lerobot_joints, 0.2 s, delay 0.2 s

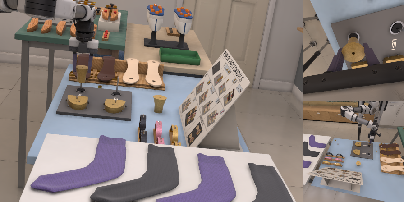R joints 61 99 -99 138 -91 78 -13, 560 37 104, 1 -1 -100, 100 0 1, 47. Torso joints 596. Base. Camera 703 -1860 687, 7 94 -34, 99 -3 12
{"j1.pos": 61.1, "j2.pos": 98.5, "j3.pos": -98.7, "j4.pos": 138.3, "j5.pos": -91.2, "j6.pos": 78.3, "j7.pos": -13.2, "grip.pos": 43, "t1.pos": 595.8, "forward.pos": 0.0, "left.pos": 0.0, "turn_left.pos": 0.0}

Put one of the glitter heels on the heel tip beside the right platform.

{"j1.pos": 60.0, "j2.pos": 96.2, "j3.pos": -104.3, "j4.pos": 137.5, "j5.pos": -96.9, "j6.pos": 76.2, "j7.pos": -12.2, "grip.pos": 34, "t1.pos": 595.8, "forward.pos": 0.0, "left.pos": 0.0, "turn_left.pos": 0.0}
